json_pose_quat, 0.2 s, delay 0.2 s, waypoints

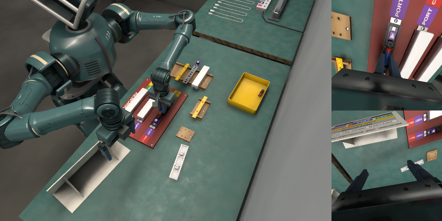R 459 -269 995, 0 0 -100, 0 100 0, 110. L 407 40 809, 0 0 -100, -100 -10 0, 13. Base. Camera 810 -506 1682, -35 50 -79, 83 56 -1
{"right": {"position": [0.459, -0.269, 0.995], "rotation": [0.000, 0.000, 1.000, 0.000], "gripper": 0.110}, "left": {"position": [0.407, 0.040, 0.809], "rotation": [0.000, 0.741, -0.672, 0.000], "gripper": 0.013}, "base": [0.000, 0.000, 0.000]}

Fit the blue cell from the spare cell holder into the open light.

{"right": {"position": [0.459, -0.268, 0.995]}, "left": {"position": [0.407, 0.040, 0.797], "rotation": [0.002, 0.738, -0.675, -0.001], "gripper": 0.006}}
